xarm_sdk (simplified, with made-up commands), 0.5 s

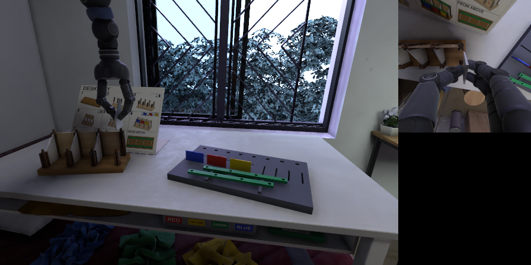R 714 -110 201, 1 -3 -100, 38 -92 3, 0, tips 0 -12 177, 15 10 178, -15 11 178. Base. Camera 147 -626 367, 89 34 -31, 36 -93 1
arm.set_servo_cartesian([713.9, -109.7, 201.4, 178.0, -0.1, 22.4])
arm.set_gripper_position(0)
arm.move_thumb(0.0, -11.8, 176.8)
arm.move_index(15.2, 10.0, 178.5)
arm.move_middle(-15.2, 11.1, 178.2)
base.move(0.0, 0.0, 0.0)

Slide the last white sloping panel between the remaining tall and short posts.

arm.set_servo_cartesian([712.1, -99.7, 195.3, 178.5, -0.4, 26.1])
arm.move_thumb(0.0, -5.5, 174.3)
arm.move_index(15.2, 4.4, 176.0)
arm.move_middle(-15.2, 7.1, 176.5)
